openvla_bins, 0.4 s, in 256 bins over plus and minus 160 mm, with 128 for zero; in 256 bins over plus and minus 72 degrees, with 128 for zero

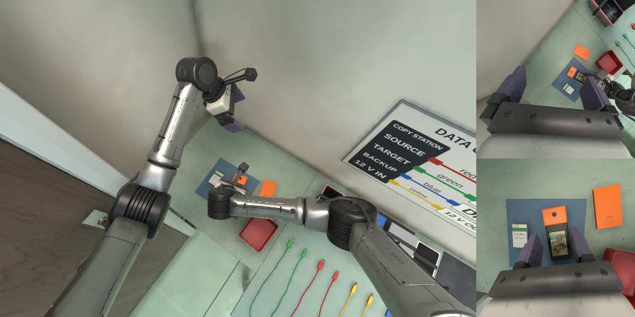R -12 99 808, 21 -13 97, 93 35 -16, 51. L -4 -132 668, 53 37 77, -4 91 -41, 94. Head -5 66. Camera 847, 0 -41 -91

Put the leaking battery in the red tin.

128 137 150 128 128 128 130 128 128 128 128 128 128 255 128 128
